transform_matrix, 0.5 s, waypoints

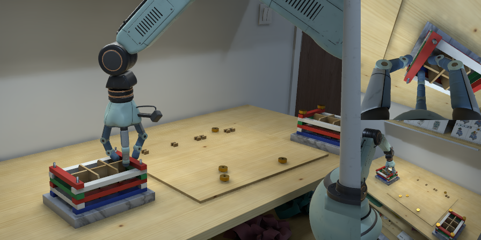R 493 266 98, 0 -5 -100, 2 100 -5, 36, tips 0 -28 147, 21 13 146, -21 14 146. Base. Camera -402 884 514, 71 -64 -28, -66 -75 1
matrix: -1.000 0.022 -0.004 0.493 0.022 0.998 -0.054 0.266 0.003 -0.054 -0.999 0.098; gripper: 0.036; thumb: 0.000 -0.028 0.147; index: 0.021 0.013 0.146; middle: -0.021 0.014 0.146
base: 0.000 0.000 0.000

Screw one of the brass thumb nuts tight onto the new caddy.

matrix: -1.000 0.014 -0.003 0.491 0.014 0.998 -0.054 0.263 0.003 -0.054 -0.999 0.116; gripper: 0.038; index: 0.023 0.014 0.146; middle: -0.023 0.014 0.146
